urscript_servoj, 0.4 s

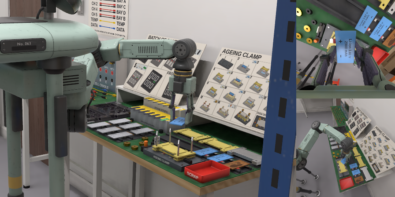R joints -51 112 74 112 64 96 -90, 638 -75 951, 0 1 -100, 42 -91 0, 47. Torso joints 583. Base. Camera -547 -1298 1424, 63 74 -23, 77 -64 4
servoj([-0.8920, 1.9579, 1.2915, 1.9559, 1.1126, 1.6684, -1.5732])
rq_move(155)
set_torso([0.583])
set_base([0.000, 0.000, 0.0000])

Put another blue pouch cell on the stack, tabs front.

servoj([-0.9176, 1.9568, 1.3064, 2.0821, 1.1068, 1.5967, -2.5395])
rq_move(171)
set_base([0.000, 0.000, 0.0001])
